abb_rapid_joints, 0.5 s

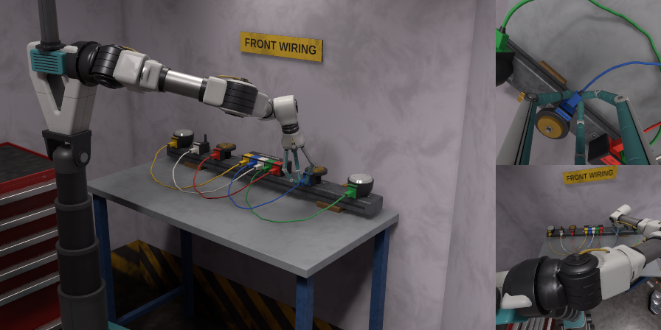R joints 57 72 -77 92 67 -63 -65, 566 -565 99, 22 -11 -97, 0 99 -12, 14, tips 0 -16 199, 10 7 197, -6 9 197. Torso joints 526. Base. Camera -1344 -1517 885, 81 50 -32, 52 -85 0
MoveAbsJ [56.7,71.6,-77.0,91.8,66.7,-62.8,-65.3], vmax, fine, tool0;
g_MoveTo 13.6;
Set_thumb [0.0,-16.1,198.8];
Set_index [10.0,7.3,197.4];
Set_middle [-6.1,9.3,197.1];
Set_torso [526.0];
Set_base [0.0,0.0,0.0];

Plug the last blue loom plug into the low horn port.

MoveAbsJ [57.8,68.8,-76.5,88.6,66.8,-63.7,-66.5], vmax, fine, tool0;
g_MoveTo 12.5;
Set_thumb [0.0,7.6,189.7];
Set_index [-13.3,-8.1,186.3];
Set_middle [14.6,-8.2,185.9];
